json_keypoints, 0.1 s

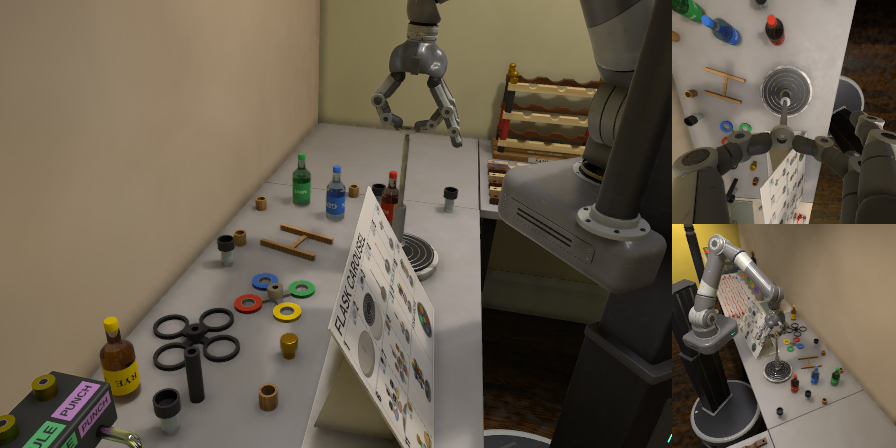R 429 179 326, 0 4 -100, -60 -80 -3, 23, tips 0 -27 158, 30 95 176, 0 20 159, -30 100 174. Base. Camera -480 758 660, 80 -37 -47, -40 -91 3
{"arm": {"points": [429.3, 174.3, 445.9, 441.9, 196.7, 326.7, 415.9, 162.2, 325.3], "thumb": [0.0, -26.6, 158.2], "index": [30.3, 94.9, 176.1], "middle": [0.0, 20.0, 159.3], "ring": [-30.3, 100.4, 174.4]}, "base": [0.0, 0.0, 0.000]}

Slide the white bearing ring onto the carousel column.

{"arm": {"points": [428.0, 174.6, 436.8, 436.6, 191.2, 317.4, 419.3, 168.2, 316.4], "thumb": [0.0, -14.1, 151.8], "index": [30.3, 94.8, 176.2], "middle": [0.0, 2.6, 149.6], "ring": [-30.3, 100.2, 174.5]}, "base": [0.1, 0.0, 0.000]}
